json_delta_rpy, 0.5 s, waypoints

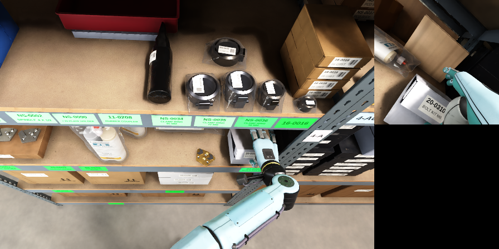R 431 -612 987, 27 -27 -92, 65 -65 38, 96, tips 16 7 118, 25 138 104, 5 136 117, -5 119 117, -39 123 85. Camera 400 -189 1766, 30 -37 -88, -71 -70 5

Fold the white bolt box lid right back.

{"arm": {"position": {"x": -2.9, "y": 1.4, "z": 15.5}, "rotation": {"roll": -16.4, "pitch": -16.1, "yaw": -0.2}, "index": {"index_x": -0.1, "index_y": -0.1, "index_z": 0.1}, "middle": {"middle_x": -0.4, "middle_y": -0.2, "middle_z": 0.2}, "ring": {"ring_x": 0.5, "ring_y": -0.3, "ring_z": 0.0}, "little": {"little_x": 0.7, "little_y": 0.3, "little_z": -0.2}}}
